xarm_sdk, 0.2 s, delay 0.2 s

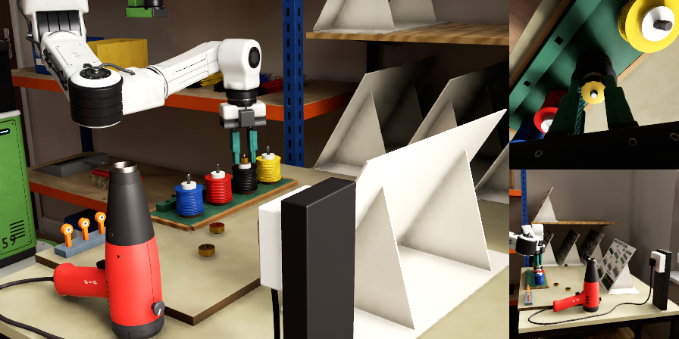R 723 172 109, 0 1 -100, 61 79 0, 26. Base. Camera 1597 -908 484, -59 76 -28, 79 61 -3
arm.set_servo_cartesian([722.7, 171.9, 108.6, 179.9, -0.4, 142.1])
arm.set_gripper_position(239)
base.move(0.0, 0.0, 0.0)

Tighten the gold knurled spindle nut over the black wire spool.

arm.set_servo_cartesian([722.1, 171.2, 108.2, 179.8, -0.1, 142.4])
arm.set_gripper_position(401)
base.move(0.2, 0.0, 0.0)
